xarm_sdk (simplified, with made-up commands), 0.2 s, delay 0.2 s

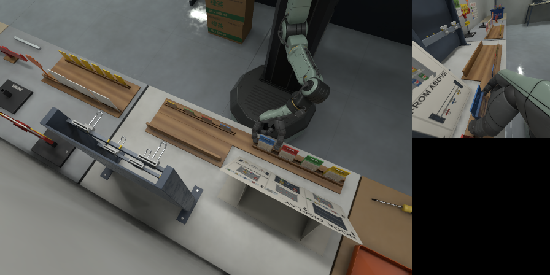R 571 151 68, 63 22 -75, 6 -97 -24, 46, tips 19 12 149, 19 101 150, 8 52 89, -13 48 80. Base. Camera 972 217 997, -30 -28 -91, -53 85 -8
arm.set_servo_cartesian([571.4, 151.4, 67.8, -162.2, -38.5, -7.8])
arm.set_gripper_position(336)
arm.move_thumb(19.2, 11.9, 148.7)
arm.move_index(19.2, 100.6, 150.0)
arm.move_middle(8.1, 52.4, 89.3)
arm.move_ring(-13.3, 48.5, 79.6)
base.move(0.0, 0.0, 0.0)

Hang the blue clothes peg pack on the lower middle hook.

arm.set_servo_cartesian([571.5, 151.8, 68.6, -162.1, -38.5, -7.8])
arm.set_gripper_position(282)
arm.move_thumb(19.2, 16.4, 148.7)
arm.move_index(19.2, 95.6, 150.0)
arm.move_middle(8.1, 52.5, 89.0)
arm.move_ring(-13.3, 48.5, 79.2)
base.move(0.1, 0.0, 0.0)
